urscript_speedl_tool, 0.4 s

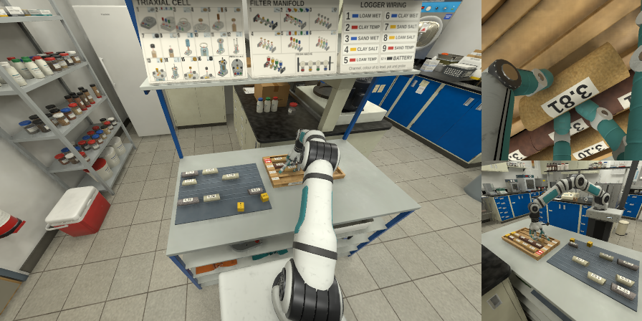R 343 748 747, -1 100 3, -16 -3 99, 32, tips 0 -27 146, 100 -32 140, 12 19 146, -13 19 145, -100 -32 140. Base. Camera 1664, 0 68 73, 100 0 0

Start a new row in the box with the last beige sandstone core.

speedl(in_tool([-0.001, -0.003, 0.043, 0.00, 0.00, 0.00]), a=5)
rq_move(227)
set_thumb([0.000, 0.000, 0.000])
set_index([0.000, 0.000, 0.000])
set_middle([0.000, 0.000, 0.000])
set_ring([0.000, 0.000, 0.000])
set_little([0.000, 0.000, 0.000])
set_base([0.000, 0.000, 0.000])
